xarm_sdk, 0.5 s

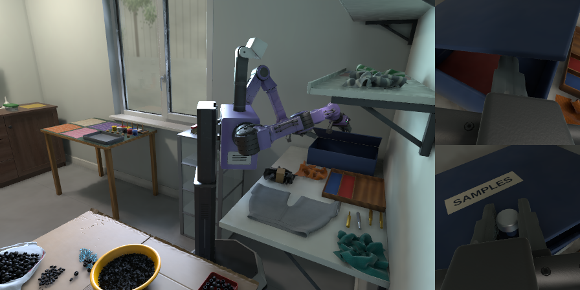R 704 205 241, 71 39 -59, 58 -79 18, 25. L 556 293 170, 92 -17 -34, -18 -98 0, 0. Base. Camera -72 -1282 651, 1 94 -33, 100 -1 2
right.set_servo_cartesian([704.2, 205.4, 241.2, 162.9, -51.7, 49.9])
right.set_gripper_position(228)
left.set_servo_cartesian([556.3, 292.9, 170.1, -179.8, -69.9, -10.7])
left.set_gripper_position(0)
base.move(0.0, 0.0, 0.0)

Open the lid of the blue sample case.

right.set_servo_cartesian([704.6, 205.4, 240.4, 162.9, -51.7, 49.9])
right.set_gripper_position(486)
left.set_servo_cartesian([556.5, 292.9, 169.9, -179.9, -69.9, -10.6])
left.set_gripper_position(4)
